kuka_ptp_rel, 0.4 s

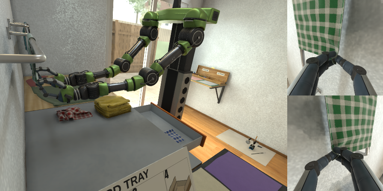R joints -10 40 43 -82 -10 83, 908 -118 1138, 85 0 53, -53 0 85, 0, tips 0 -5 146, 12 3 146, -12 5 148. L joints -11 41 42 -84 -10 85, 909 109 1138, 85 0 53, 53 0 -85, 0, tips 0 7 146, 12 -6 147, -12 -5 147. Torso joints 678. Base. Camera 944 872 1382, -59 -72 -36, -80 59 12

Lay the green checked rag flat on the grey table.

R: PTP_REL {A1 -0.31, A2 -2.85, A3 6.25, A4 16.63, A5 -1.73, A6 -16.84}
L: PTP_REL {A1 -0.16, A2 -2.94, A3 6.34, A4 16.84, A5 -1.02, A6 -17.13}
L: GRIP(0.1)
